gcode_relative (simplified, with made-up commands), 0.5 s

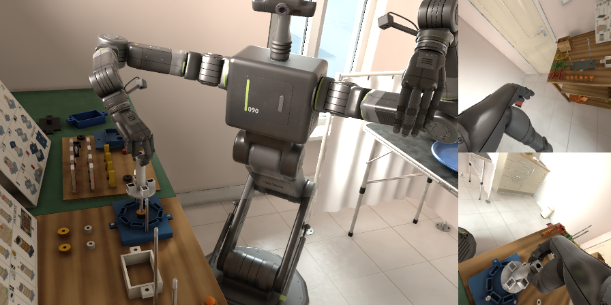R 459 -218 214, -2 3 -100, 27 96 2, 15, tips 12 31 123, 23 60 125, 7 62 126, -10 43 56, -22 42 51. L 420 396 477, 0 0 -100, -100 0 0, 96, tips 15 12 123, 21 -106 124, 4 -106 125, -13 -107 122, -28 -104 102. Base. Camera 1345 381 816, -82 -32 -47, -40 91 8

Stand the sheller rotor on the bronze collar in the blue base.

T1 G91 G1 X-0.1 Y-0.1 Z-63.7 A0.0 B0.0 C0.0 S0.6
T1 M100 (thumb) 2.0 -0.1 0.0
T1 M100 (index) 0.1 -1.0 -0.7
T2 G91 G1 X0.2 Y0.0 Z-0.1
